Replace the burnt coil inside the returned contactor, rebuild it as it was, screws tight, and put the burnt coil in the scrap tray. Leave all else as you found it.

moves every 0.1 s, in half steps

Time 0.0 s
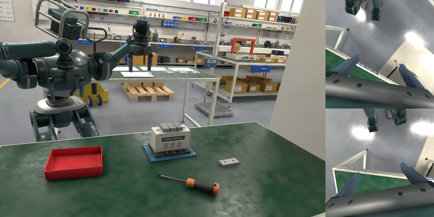C521 R401583478500600500574500567110e331539453 L473557538500600499574501567110e467518612

hold
R500498500 L500498500
R500490500e500490500 L500490500e500490500
R500478500e500478500 L500478500e500478500
R500468500e500466500 L500468500e500466500
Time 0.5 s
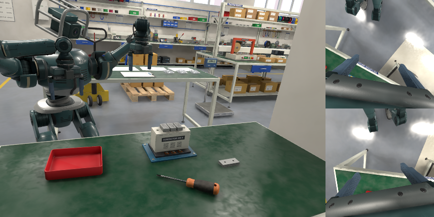C521 R401580477500600500574500567110e331536453 L473555538500600499574501567110e467516612

R500460500e500460500 L500460500e500460500
R500452500e500456500 L500452500e498456499
R500450500e500456500 L500450500e499456497
R500452500e500456500 L500452500e501458498
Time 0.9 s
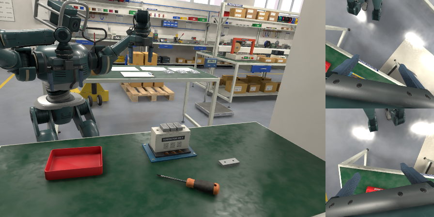C521 R401571477500600500574500567110e331527453 L473546538500600499574501567110e467507612

R500458500e500458500 L500458500e500458500
R500460500e500458500 L500460500e500458500
R500458500e500458500 L500458500e500458500
R500456500e500458500 L500458500e500458500
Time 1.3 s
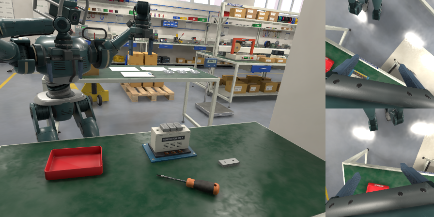C521 R401560477500600500574500567110e331518453 L473535538500600499574501567110e467497612

R500460500e500460500 L500460500e500460500
R500462500e500460500 L500460500e500460500
R500462500e500460500 L500462500e500460500
R500460500e500460500 L500460500e500460500
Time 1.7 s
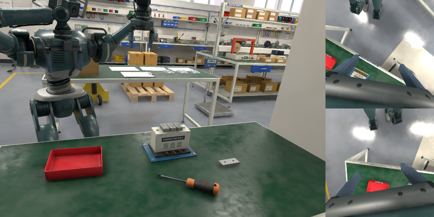C521 R401552477500600500574500567110e331509453 L473526538500600499574501567110e467489612

R500458500e500460500 L500458500e500460500
R500460500e500460500 L500460500e500460500
R500460500e500460500 L500460500e500460500
R500462500e500460500 L500462500e500460500
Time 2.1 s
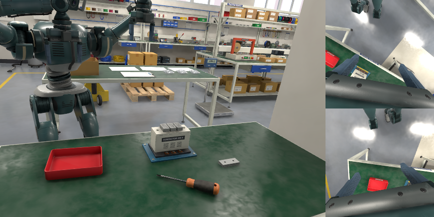C521 R401543477500600500574500567110e331500453 L473517538500600499574501567110e467480612

R500464500e500462500 L500464500e500460500
R500462500e500460500 L500462500e500460500
R500460500e500460500 L500460500e500460500
R500462500e500460500 L500462500e502460501
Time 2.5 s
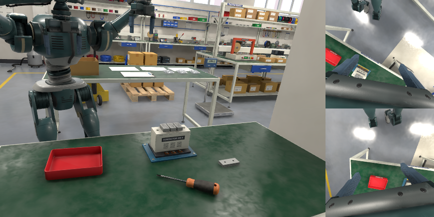C521 R401534477500600500574500567110e331491453 L473509538500600499574501567110e467471612

R500470500e501464498 L500470500e504462501
R500480500e499474497 L500480500e502472501
hold
hold
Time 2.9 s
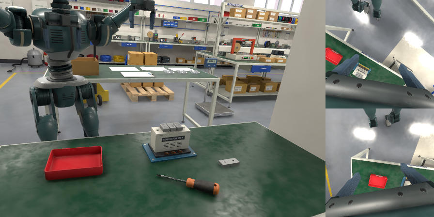C521 R401530478500600500574500567110e331486453 L472505538500600499574500567110e467465612

hold
hold
L500498500
hold
B504501500
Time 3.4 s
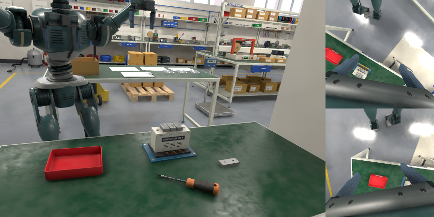C521 R401530477500600500574500567110e331486453 L473504538500600499574501567110e467465612

B512504500
B521508499
B530511499
B538514499
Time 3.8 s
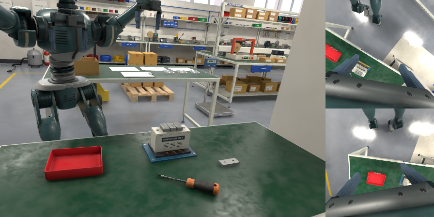C521 R410530472500600500574500567110e338486449 L482504533500600499574500567110e475465608

B545517499
B551519498
B556521498
B561522498
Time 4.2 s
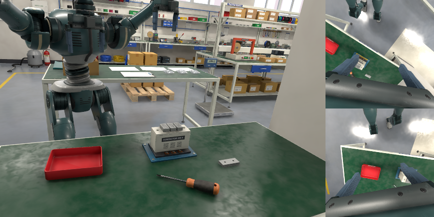C521 R431530461500600500575500567110e359486438 L504504521500600499575501567110e496465596

B563523498
B564523498
B563523498
B562522498
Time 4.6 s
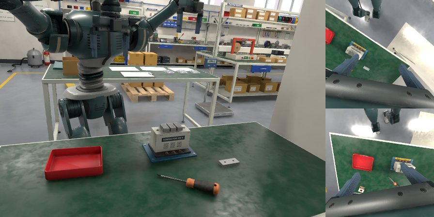C521 R457530446500600500575500566110e384486425 L530504506500600499575501566110e522465582

B560522498
B556521498
B551519498
B544516499
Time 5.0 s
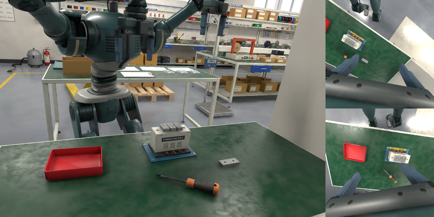C521 R479530434499600500575500566110e407486412 L552505493500600499575501566110e546465568

B536513499
B528510499
B520507499
B511504500
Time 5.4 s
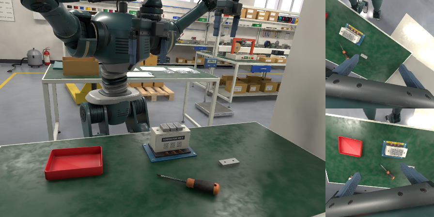C521 R489530428499600500576500565110e418486405 L563505487500600499576501566110e558465561

hold
hold
hold
hold
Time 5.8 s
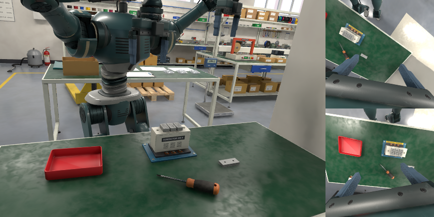C521 R489530428500600500576500566110e419486405 L562504487500600499575501566110e559465561

hold
R506510495500512500460 L487510488494500506460
R512524489499526497460 L471522472486500517460
R524546478499546496460 L453538450475500528460
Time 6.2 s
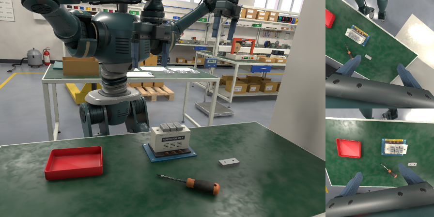C521 R491533427501600500584500555094e420487405 L558508483492599492575511565095e560467561

R535562469500564494460 L437550432465500537460e528538505
R540572464500576492462 L427556425461500544460e529544503
R541574463501582490500 L427552427463498545500
R541576463503582490500 L444540445471498533500
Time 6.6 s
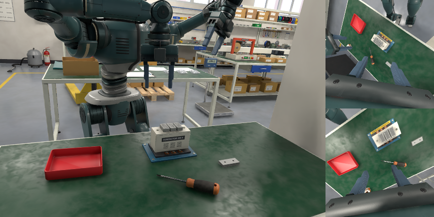C521 R500549419506600498600494500058e423492403 L543519468463587468565549558059e566476561

R541576463504582489500e520524496 L463524463481500521500
R539574464504582489500 L483510482490500512500
R539574464506582489500
R541576463508580488500
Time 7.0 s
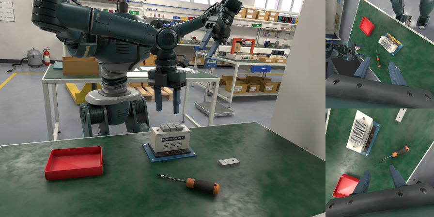C521 R508566410512599496581489442052e428498402 L540521465457582463561557555050e569480560

R541576463508580488500
R540576464508580488500
R541574463511580487500 L500500500
R541574463512582487500e534536506
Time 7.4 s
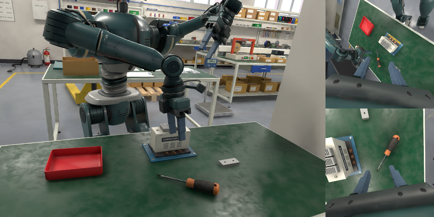C521 R517583402518598495532489406052e434508402 L540521465457582462561557555050e569480560

R541574463512580487500e537536509
R540570464512576487500e535544509
R537566468512572487500
R529548475510554488500
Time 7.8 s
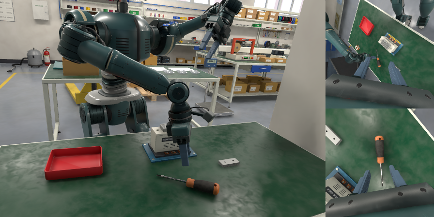C521 R525598395522597492477498403052e442517405 L540521465457582463561557555050e569480560

R517530485506534494500
R509512492503516497500
hold
hold
hold
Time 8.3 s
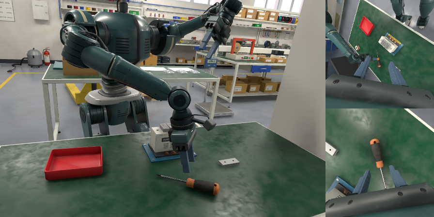C521 R526600393524597492467500406052e444520406 L540521465457582462561557555050e569480560

hold
hold
R502516501
R506532500498498499500
R509544499
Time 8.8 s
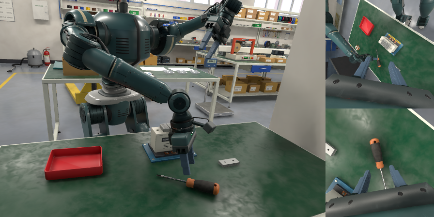C521 R527604393524597491468500405052e445522406 L540521465457582463561557555050e569480560

R509550497
R511552497
R512548495
R511536497
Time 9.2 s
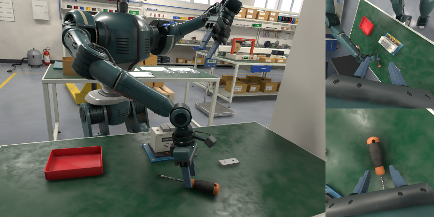C521 R529614392524597491468499405052e449529410 L540521465457582463561557555050e569480560

R507522498
R503508499
hold
hold
R500500500500500500460
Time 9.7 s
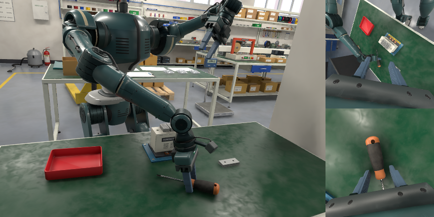C521 R530617392524597491468499405052e451532411 L540521465457582463561557555050e569480560

R500500500500500500460
R500500500500500500460
R500500500500500500460
R500500500500500500466
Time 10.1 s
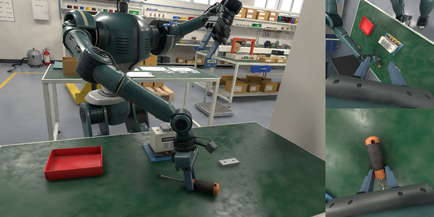C521 R530617392524597491468499405027e451532411 L540521465457582463561557555050e569480560

hold
hold
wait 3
R500476500
R498452499
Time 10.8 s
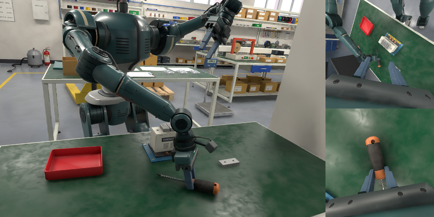C521 R530616392524597491468499405026e450530410 L540521465457582463561557555050e569480560

R496432505501498498500
R493426515504492495500
R484428531509478486500
R474434550512464474500
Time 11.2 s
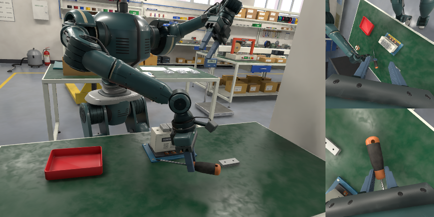C521 R529601396530595496475503403026e442522405 L540521465457582462561557554050e569480560

R466428567513456464500
R463420577514452456500
R460418580512450454500
R458416579509452450500 L499502497
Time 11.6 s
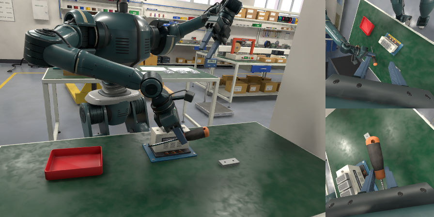C521 R521584411555582518513514402026e418521400 L540521465457582462561557554050e569480560

R459414577505456445500e399514502 L487506488
R458414579502460442500e405522510 L472510475
R460416575500464441500 L449518455
R460422567498470445500 L432528437e491478430
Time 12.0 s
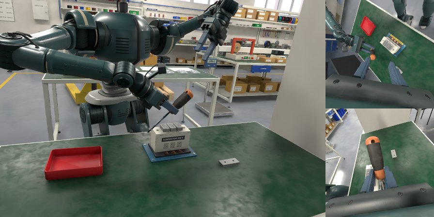C521 R512565428575554538545502411026e397525402 L534523459457582463561557555050e568478554

R470440549499480458500 L425538430e485478420
R482462532500488473500 L430544436e485486422
R493482517500494485500 L449542455e488496438
L469534471e493500462
